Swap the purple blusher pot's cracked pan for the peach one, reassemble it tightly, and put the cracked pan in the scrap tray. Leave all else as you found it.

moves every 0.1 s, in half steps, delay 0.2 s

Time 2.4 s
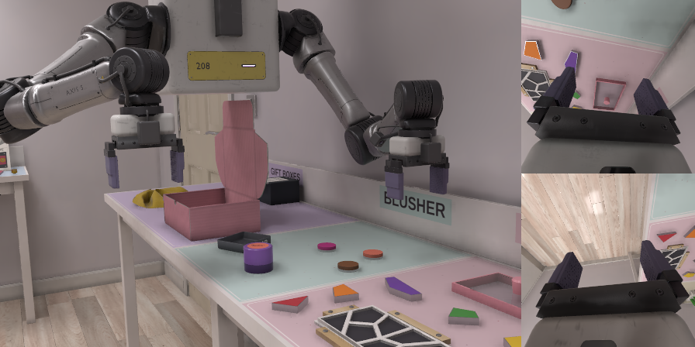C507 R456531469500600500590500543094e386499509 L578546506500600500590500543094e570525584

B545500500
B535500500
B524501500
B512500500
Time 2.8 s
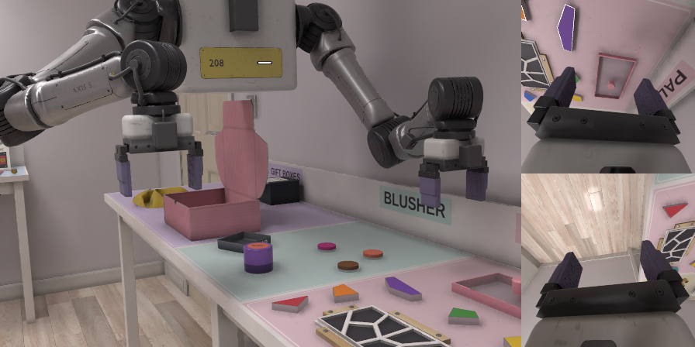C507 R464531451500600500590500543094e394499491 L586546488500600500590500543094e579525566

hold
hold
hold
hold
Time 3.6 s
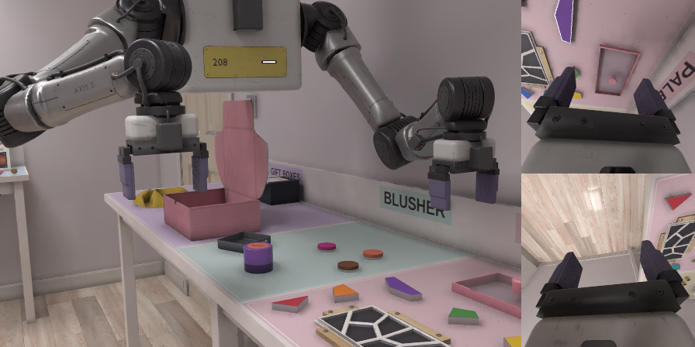C507 R466531449500600500590500543094e396499489 L587546486500600500590500543094e580525563

R520520547 L468506474491510508500
R528532570 L453510460488516513500
R532536579 L448512455487520515500
R537538584 L445508452485520515500
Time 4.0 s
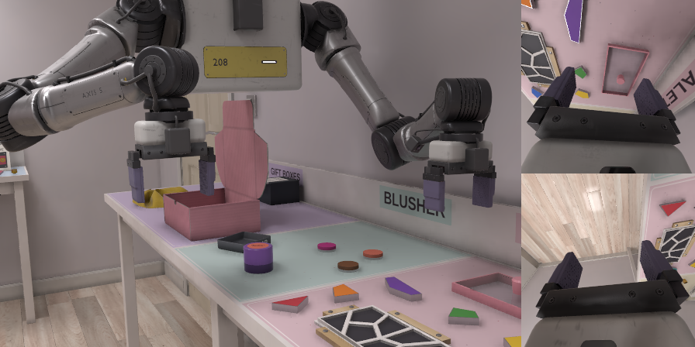C507 R470536459500600500590500543093e396502491 L581548480493600494594509534094e577525561

R538538586 L446508456483520516500
R538540588 L449510459483520516500
R539540590 L452510463485522515500
R539540590 L452508465485522517500
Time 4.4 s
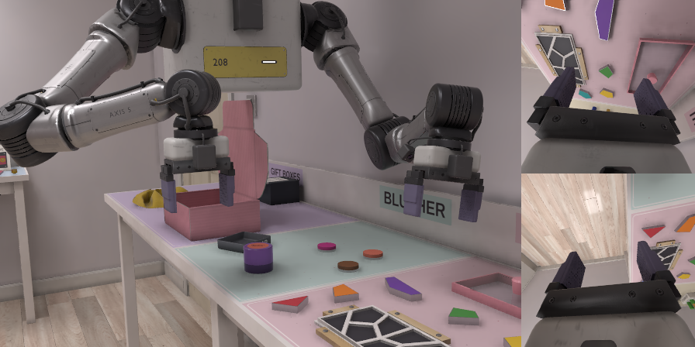C507 R477543475500600500590500543084e399510495 L571550472482597486596521520094e572524557

R538540588500498500500 L454506466485520517500
R538540588 L457506470483520516500
R538540588 L460506471483520516500
R538540588 L460506475485520515500
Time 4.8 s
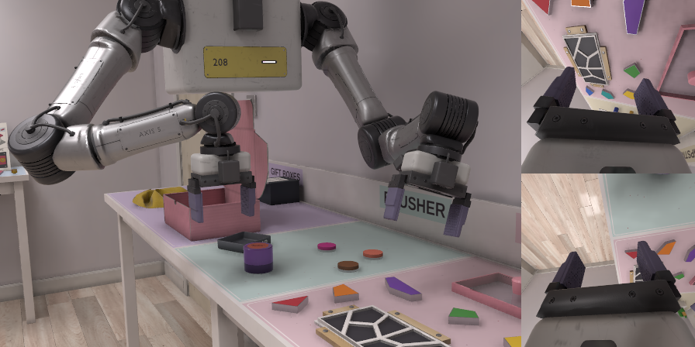C507 R486552496500600500590501543084e405519501 L560551464466592478594535500094e568523554

R538540586 L461504477485522515500
R535538585 L465504480485522515500
R535536581 L468504484485520515500
R530530567 L473504487487516515500
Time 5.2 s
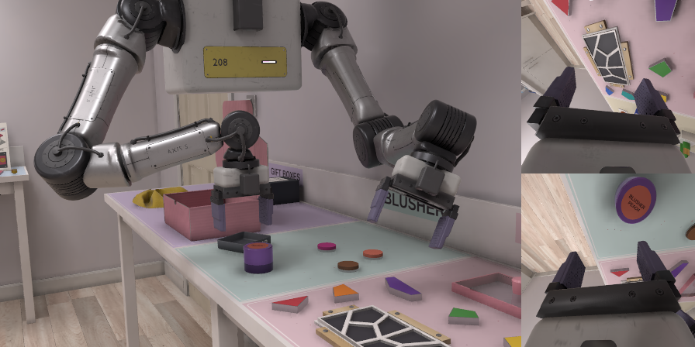C507 R493560512500600500590501543084e412528508 L553552460454585475589543484094e565523552

R523522553 L480502490490512510500
R512512528 L489500496495508505500
hold
R500500500
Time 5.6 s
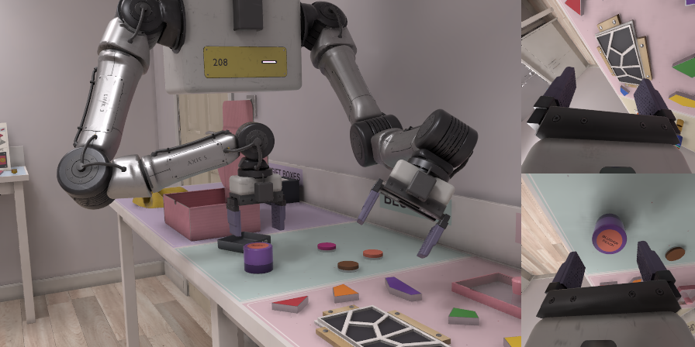C507 R497564523500600500590500543084e418533514 L549553458446580474583548472094e563522550

hold
R500504500502498500488 L500502500498500500500
R498522500 L493502497495506505500
R498542500500500500500 L484502493492512510500
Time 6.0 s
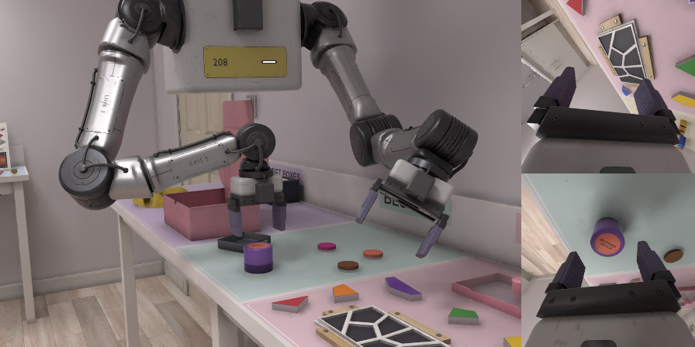C507 R497565523500600500590500544084e418533514 L549553458445579474583548471094e563522551

R498550500 L476500493487518515500
R500548500e493502506 L473500495483522518500
R500536500 L475500497481524518500
R500522500500500498460 L477500498481524518500
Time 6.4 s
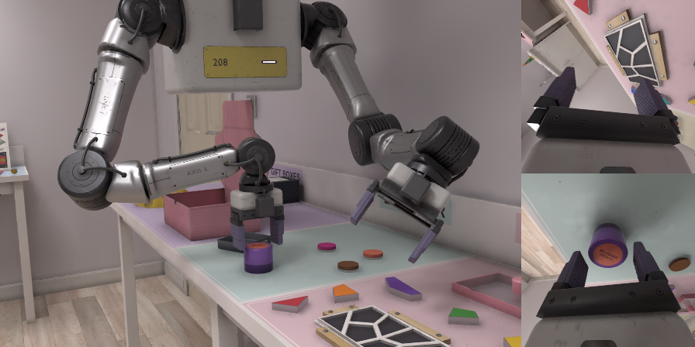C507 R497574523500600500590500544072e416534516 L544553456435571474574552458094e562521549

R500508500500500500460 L478500502483524518500
R498502500500500500460 L481500506484526520500
R500500500500500500490 L484500509482526520500
R500500500500500500490 L486498511481524518500
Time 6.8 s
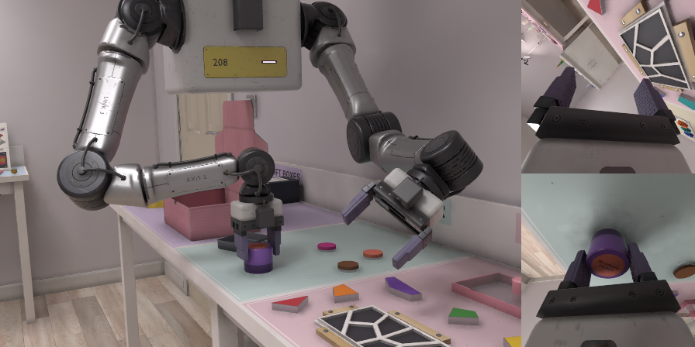C507 R497577523500600500590500544059e416534517 L540553457422559479557555439094e561519547

R500500500500500500490 L489498516481524518500
L491496518483524518500
L494496522484524520500
L495496524482524520500
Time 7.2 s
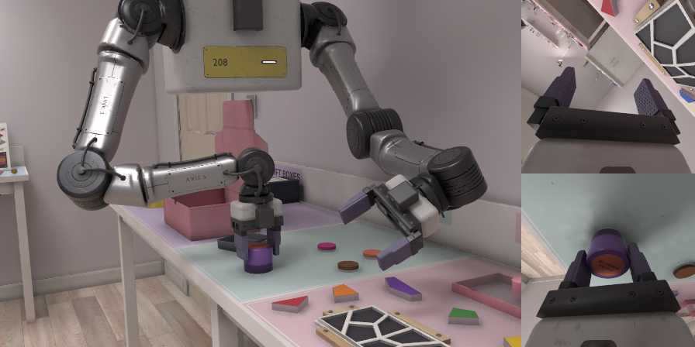C507 R497577523500600500590500544059e416534517 L537552460411543488535551422094e561517545

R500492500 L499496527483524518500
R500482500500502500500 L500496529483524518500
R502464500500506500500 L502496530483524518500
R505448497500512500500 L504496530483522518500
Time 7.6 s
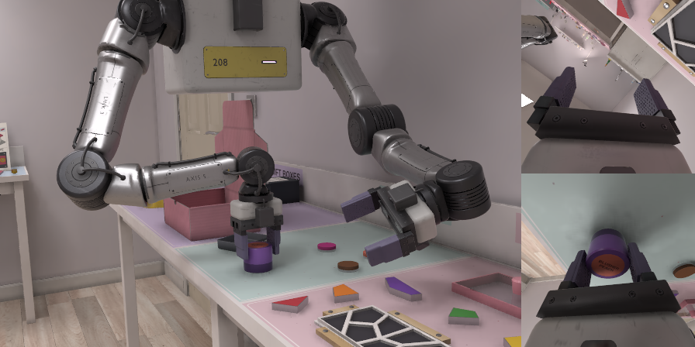C507 R497575523500600500590500543059e416534516 L537552465405532498517545412094e562515543

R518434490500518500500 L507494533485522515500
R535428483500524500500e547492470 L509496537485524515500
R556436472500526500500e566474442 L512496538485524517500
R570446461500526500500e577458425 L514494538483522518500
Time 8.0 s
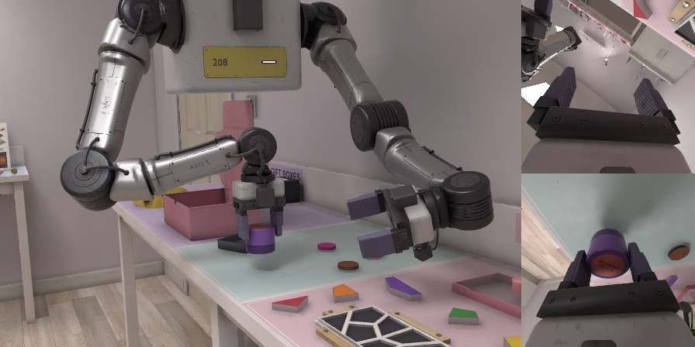C507 R500563522500600500595500532060e421534514 L538551472403521511497535406094e563513541

R575452456500526500500e580448421 L515492542483522518500
R573454459500526500500e577442425 L515494546483524516500e523506514
R574454461500524500500e576434430 L518494547483524516500e540502514
R574454461500524500500e571430437 L522494547485522515500e548496517
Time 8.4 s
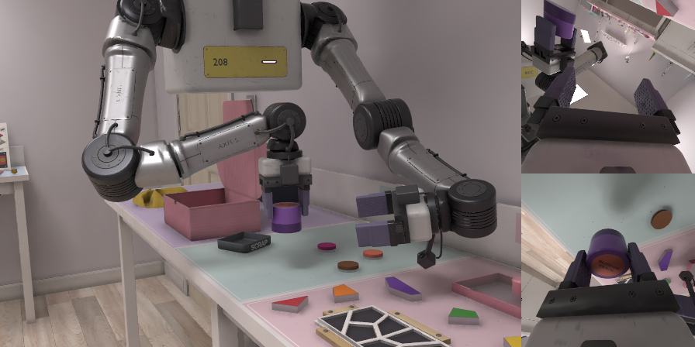C507 R515552514500600500599500514059e437524498 L541550481404510525478521405094e566513542

R572456461500524500500e567430446 L522494549485522517500e551494518
R566458464500524500500e561434457 L522494551485522517500e553490518
R557464468500520498500e552450473 L522494547487518515500e548488515
R546472474500516498500 L518496539490514512500e539486511
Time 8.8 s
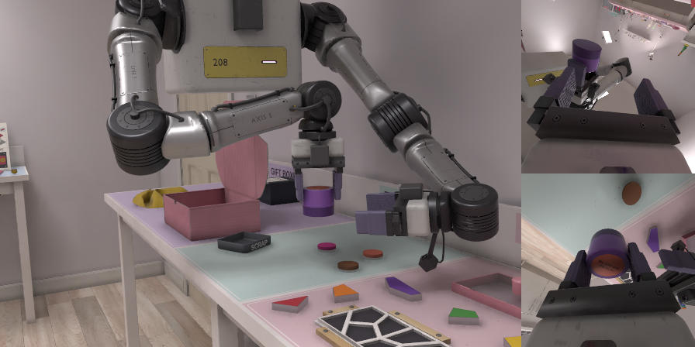C507 R530543506499600500600501496059e452509487 L545548491408503540461507408094e576512546

R526484487 L509498525495510507500e522490506
Le508496500
R500498498500500500500
hold
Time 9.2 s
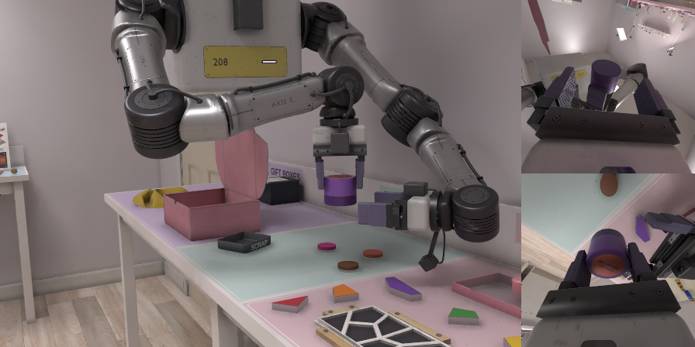C507 R536539502500600500599500489059e457505486 L548548496411500546454500411094e582510548

hold
hold
hold
L482502510500498502480
L465502519
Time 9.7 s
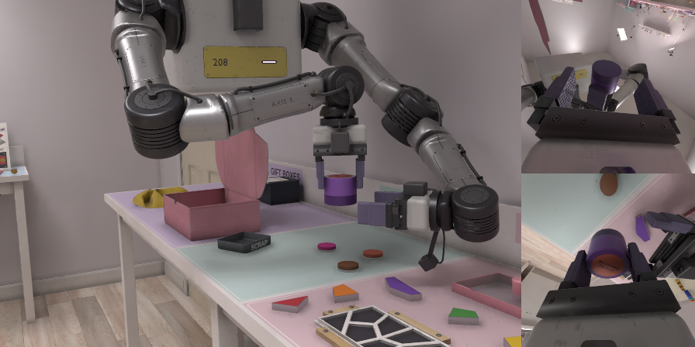C507 R536539502500600500599500489059e457505486 L548548496411500546454500411094e582510548

L455502528
L452498526
L459498520
L468500515
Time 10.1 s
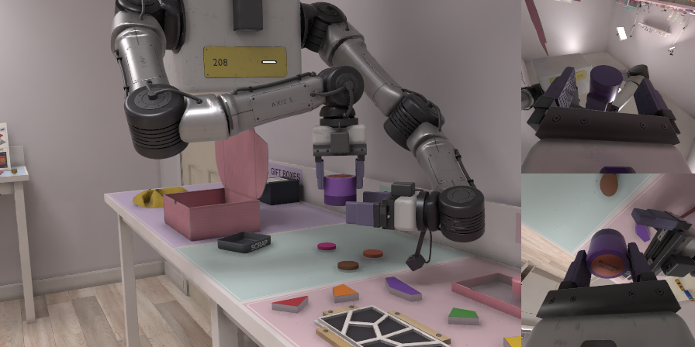C507 R536539502500600500599500489059e457505486 L539548501411500545455500411082e585515555

L481500508
L489500506500500500460
L496500503498500500460
L500500500498502500460
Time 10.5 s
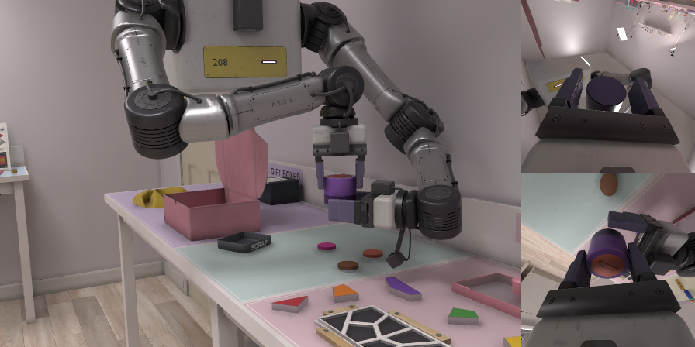C507 R536539502500600500599500489059e457505486 L534548503411500545455500411065e586517557

L502500500500502500490
L500500500500500500490
L500500500500500500490
hold
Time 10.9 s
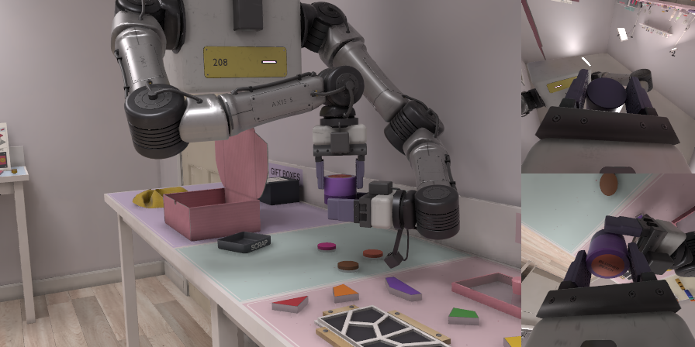C507 R536539502500600500599500489059e457505486 L534548504411500546454500411058e585517557

hold
hold
hold
R500500500500454500500
R500500500500406500500
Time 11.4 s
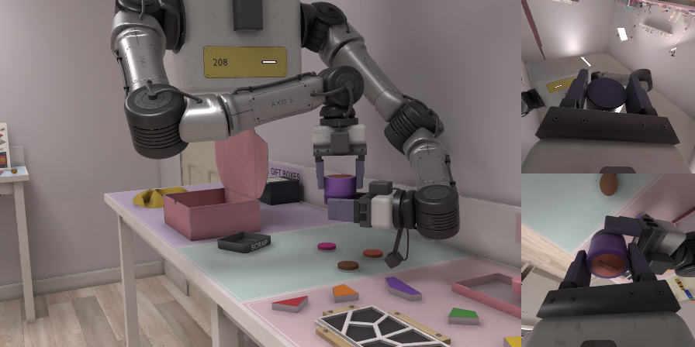C507 R536539502500600500599500489059e457505486 L534548504411500546454500411058e585517557

R500500500500382500500
R500500502500382500500
R500500500500382502500e504460479
R500500500500382502500 L502500500
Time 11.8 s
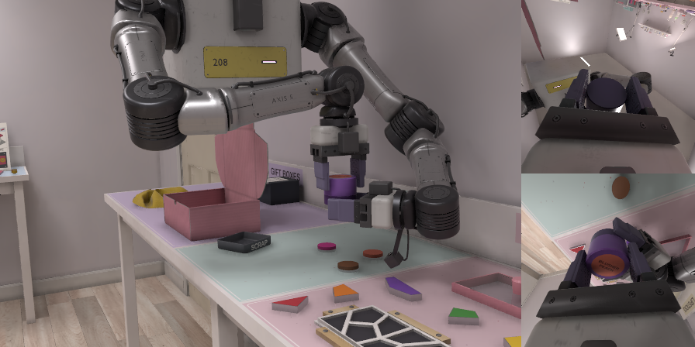C507 R536539502500600500587500549059e457499482 L534548504411500545455500411058e585517557

R498500500500384500500
R498500500500384500500
R498500500500384502500e505462485
R500500500500384502500 L502500500
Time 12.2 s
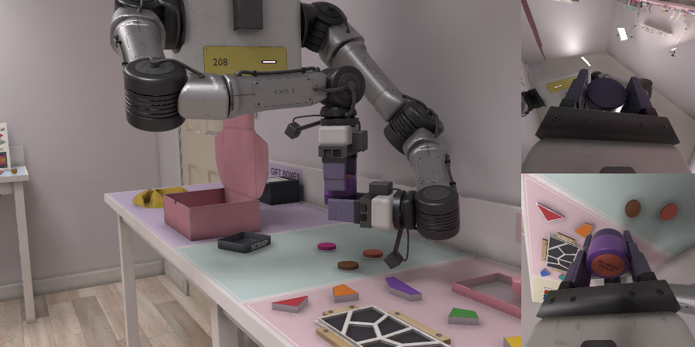C507 R536539502500600500521500598059e458492478 L534548503411500546454500411058e585517557

R500500498500384500500
R498500498500384500500
R498500498500382500500
R500500498500384500500
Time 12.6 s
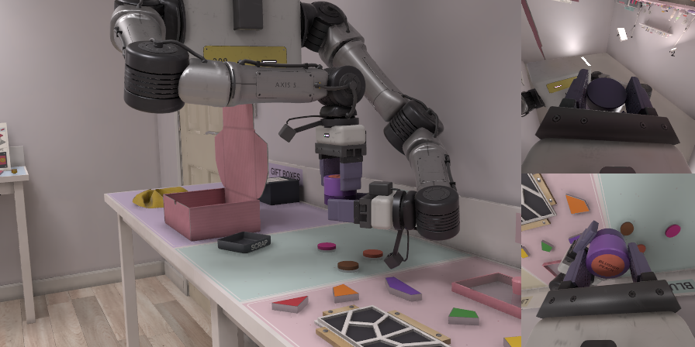C507 R537539502500600500442500581059e459485476 L534548503411500546454500411058e585517557

R500500498500384500500
R500500498498384500500e513468493
R500500498498382500500
R500500498498384500500 L500500500
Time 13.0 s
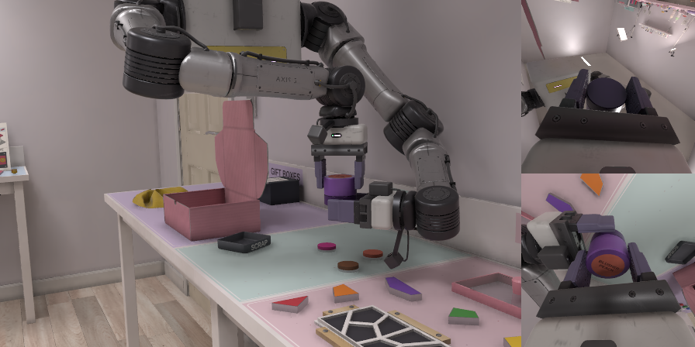C507 R536539502500600501401500511059e461479474 L534548503411500546454501411058e585517557

R500500500500384500500
R500500500500392500510 L500500502
R500500500500430500509
hold
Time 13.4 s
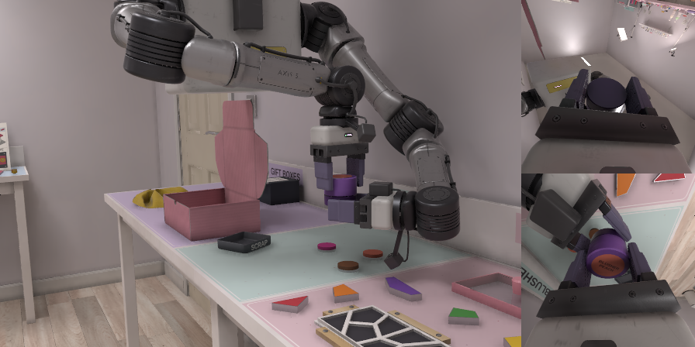C507 R536539502500600500431500428059e462474473 L534548503411500546454500411058e585517557

R500500500500496500500
R500500500500508500500
R500500500500546500500
R500500500500590500500e498512502
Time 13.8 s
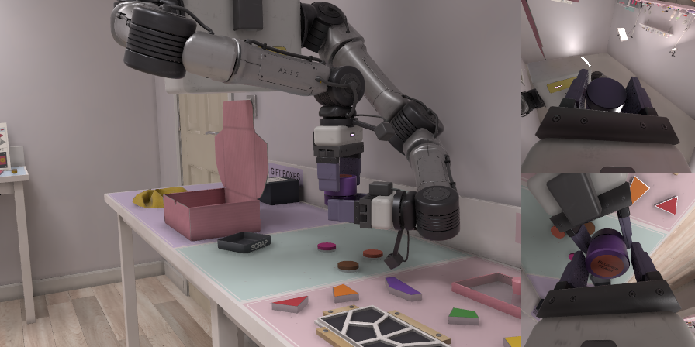C507 R536539502500600500439500421068e462474473 L534548504411500546454500411058e585517557

R500500500500612500500
R500500500500616500500 L500500500
R500500500500616500500
R500500500500616500500
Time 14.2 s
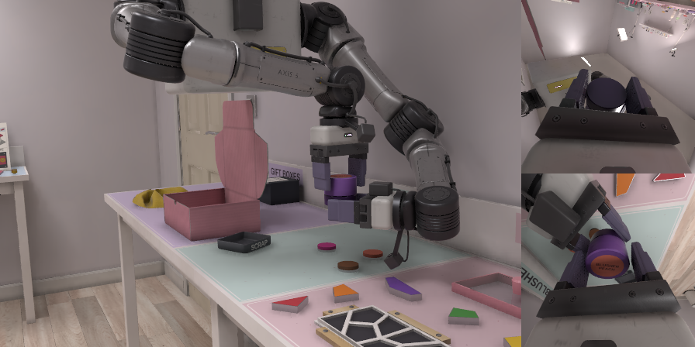C507 R536539502500600500402500481068e461478474 L534548504411500546454500411058e585517557

R502500500500616500500
R500502500500616500500e495524507
R500500500500616500500
R500500500500618500500
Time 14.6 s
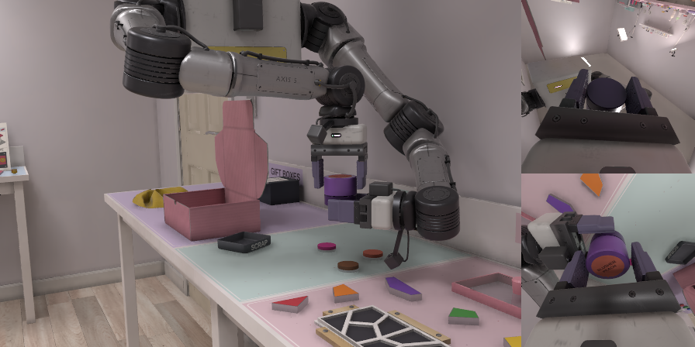C507 R536539502500600500414500551068e460484475 L534548504411500546454500411058e585517557

R500500500500616500500
R500500500500616500500
R500500500500616500500e496528511
R500502500500618500500
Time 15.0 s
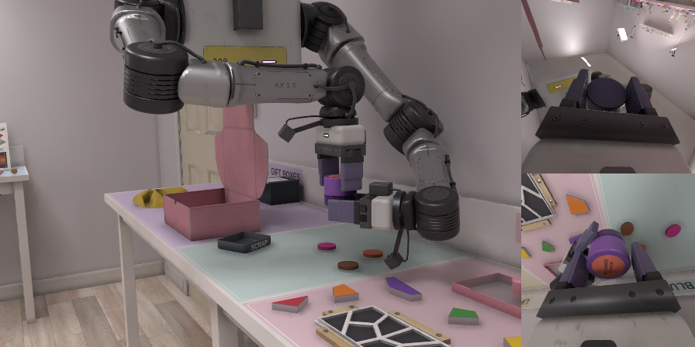C507 R536539502500600500490500600068e459490477 L534548504411500546454500411058e585517557

R500500500500616500500
R500500500500616500500
R500500500500616500500e497532517
R500500500500608500500
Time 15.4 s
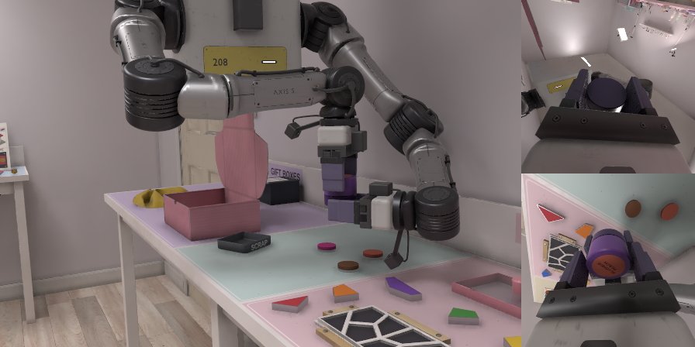C507 R536539502500600500560500580068e458497481 L534548504411500546454500411058e585517557

R500500500500570500500
hold
hold
R500500500500500500460
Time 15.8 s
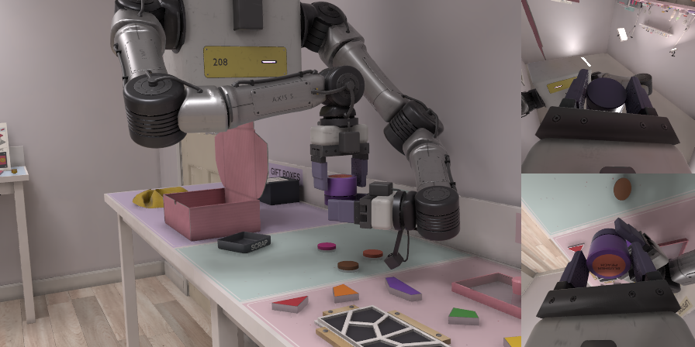C507 R536539502500600500595500530068e457501483 L534548504411500546454500411058e585517557

R500500500500500500460
R500500500500500500460
R500500500500500500460
R500500500500500500490
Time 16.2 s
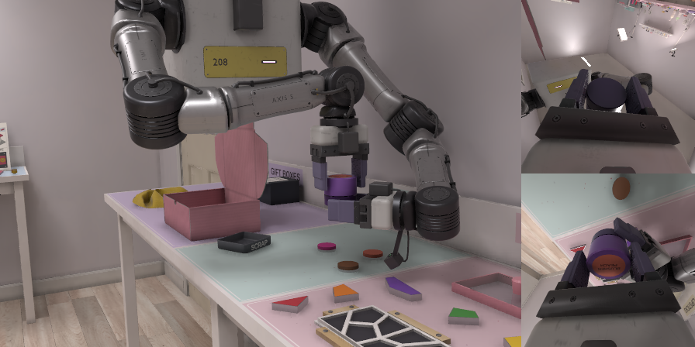C507 R536539502500600500596500530059e457501483 L534548504411500546454500411058e585517557

R500500500500500500490
R500500500500492500490
R500500500500452500500
R500500498500410500500
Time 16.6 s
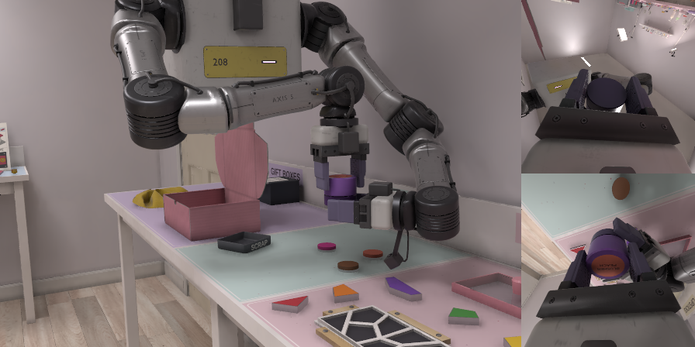C507 R536539502500600500594500535059e457501483 L534548504411500546454500411058e585517557

R500500498500388500500
R500500498500386500500e504460479 L500500500
R500500500500384500500
R500500500500384500500 L500500500
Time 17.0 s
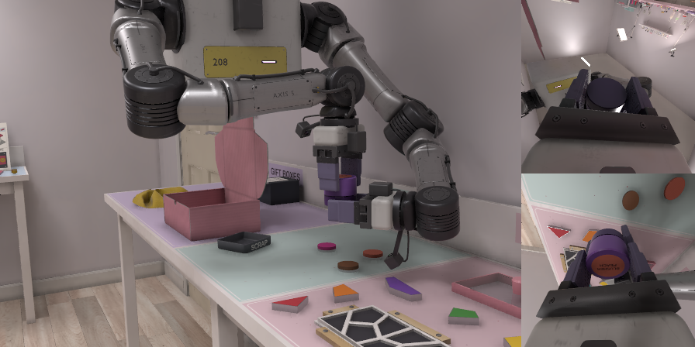C507 R536540502500600500551500586059e458495479 L534548504411500546454500411058e585517557

R500500500500384500500
R500500500500384500500
R498500498500384500500 L500500500
R500500498500382500500e506464489
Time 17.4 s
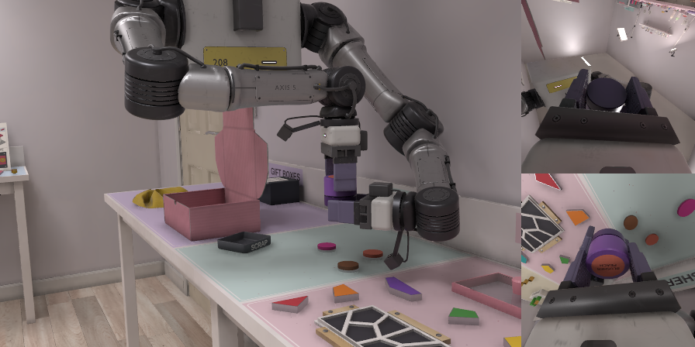C507 R537540502500600500460500592059e459488477 L534549504411500546454500411058e585517557

R500500500500384500500
R500500500500384500500 L502500500
R500500500500384500500 L500502500
R498500500500382500500
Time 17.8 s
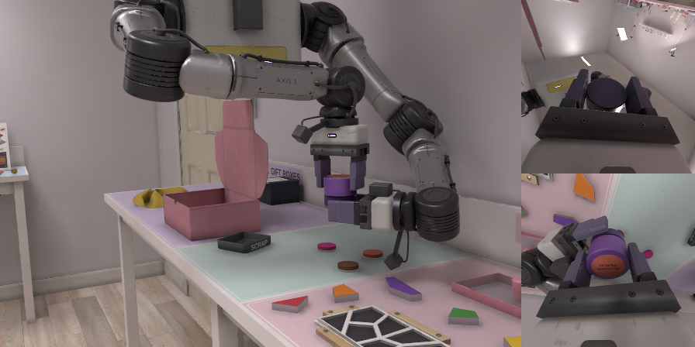C507 R537540502500600500409500542059e460482475 L534549503411500546454500411058e585517557

R500498500500384502500
R500498500500384502500
R500498500500384500500e511470496
R500498500500388500500
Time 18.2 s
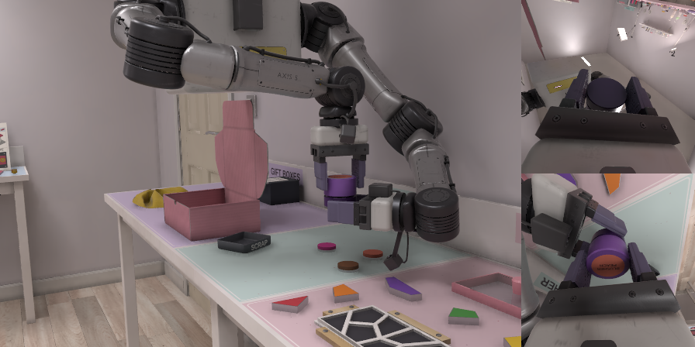C507 R536540502500600500413500451059e462477474 L534549503411499546454500411058e584517557

R500494500500414500500
R500490500500444500500 L502502502
R500492500500474500500
L500500500
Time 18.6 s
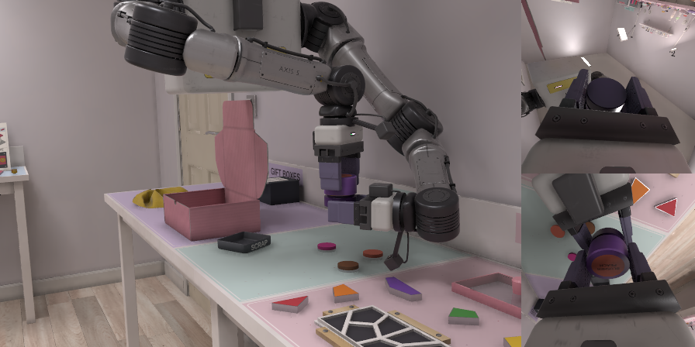C507 R536538502500600500451500413059e463472473 L534549504411500546454500411058e585517557

hold
R500500500500500500500
R500498500
R500490500
R496480501500502500500
R484470511500510500500
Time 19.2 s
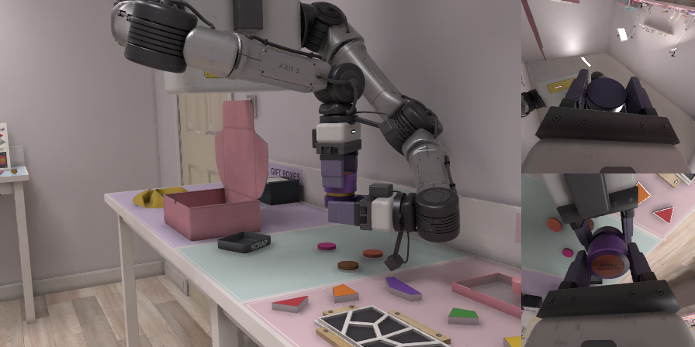C507 R536537502500600500452500412059e463471473 L534549504411500546454500411058e585517557

R467468527500522500500
R446480544500530502500
R431502553500534502500
R435534550500536500500
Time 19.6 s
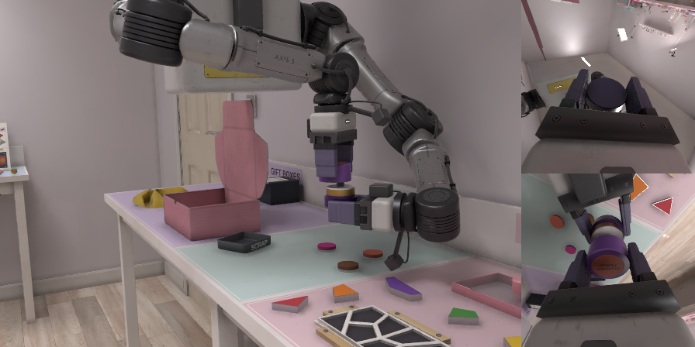C507 R532532506500600500443500418059e458469471 L534549503411500546454500411058e585517557

R445562542500538500500
R459580531502538500500
R468588525502536500500
R471590520500536500500
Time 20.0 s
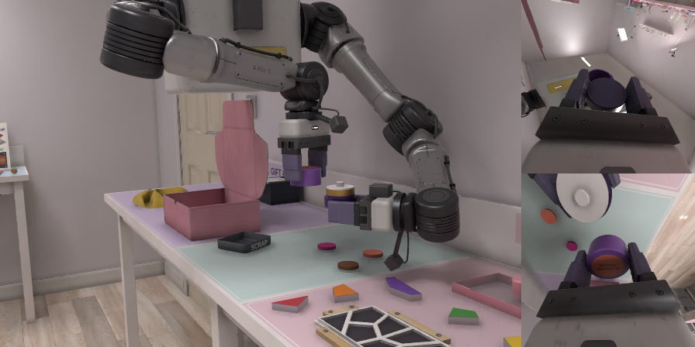C507 R519540516500600500423500436059e452479472 L534549504411500546454500411058e585517557

R471592520500536500500
R473592520500536500500
R477592519500534500500
R484586513500526500500
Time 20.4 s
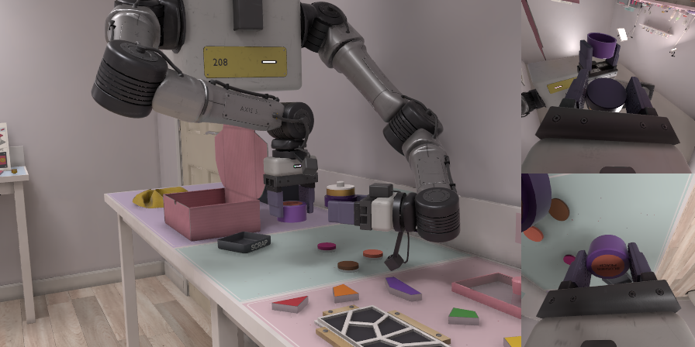C507 R513559520500600500409500458059e447493476 L534549504411500546454500411058e585517557

R489576508500516500500
R495558503
R498540500
R500524498
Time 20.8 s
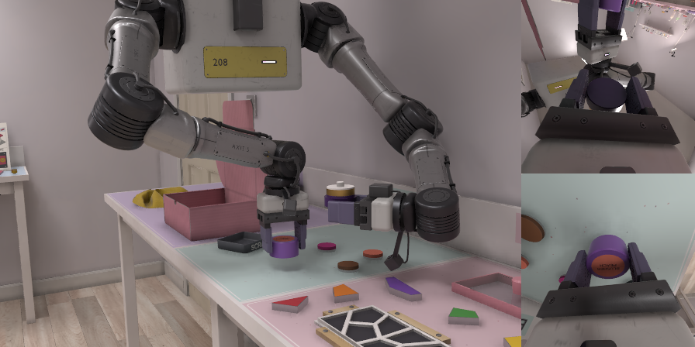C507 R510577523500600500404500474059e445503482 L534549504411500546454500411058e585517557

R500514500500500500515
R500506500
hold
hold
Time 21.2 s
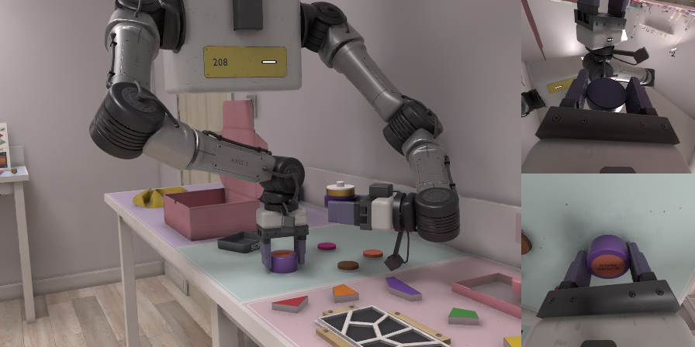C507 R510581523500600500404500474059e445505483 L534549504411500546454500411058e585517557

hold
hold
hold
hold
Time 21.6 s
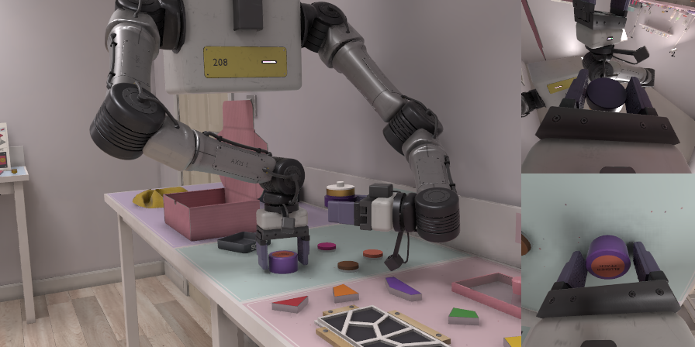C507 R510582523500600500404500474074e445505483 L534549504411500546454500411058e585517557

R500492500
R500480500500502500492
R502456498e503476485
R505436497500506500500e504466479
R513416491500516500500 Le505494497
R520406486500528500500
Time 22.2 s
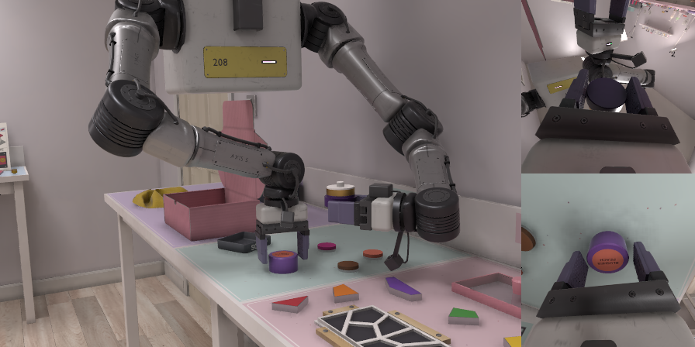C507 R510575522500600500403500475074e445501480 L534549504411500546454500411058e585517557

R527400480500534500500
R530402476500534500500
R532402475500534500500
R534404475500534500500
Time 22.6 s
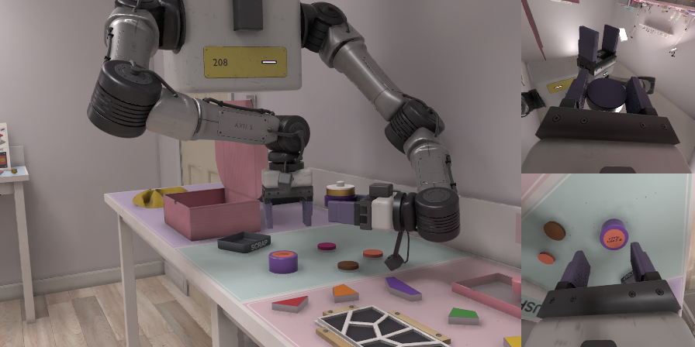C507 R515553519500600500400500497066e446492476 L534549504411500546454500411058e585516557

R544414467500534502500
R555432458500534502500
R564460452500532500500
R566482452500528500500
